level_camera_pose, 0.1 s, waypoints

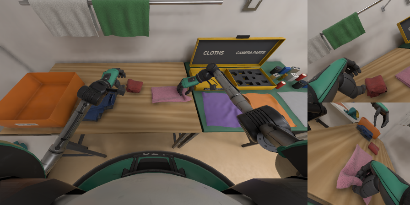R 198 552 429, -9 100 -1, -100 -9 0, 18, tips 15 27 125, 21 59 126, 4 60 125, -12 59 121, -27 58 109. L -165 400 398, 20 85 49, -1 50 -87, 37, tips 15 -21 124, 21 -73 125, 4 -73 125, -13 -73 122, -27 -75 110. Base. Head 0 54. Camera 570, 0 84 54, 100 0 0
R550638357491600499400491500018t500500500i500500500m500500500r500500500l500500500 L459600350520585549499550413037t500500500i500500500m500500500r500500500l500500500 B500500500 E500500

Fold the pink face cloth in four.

R548639357491600500400491500000t500508499i500494500m500495501r500495500l500493500 L459600350520586547499549413038
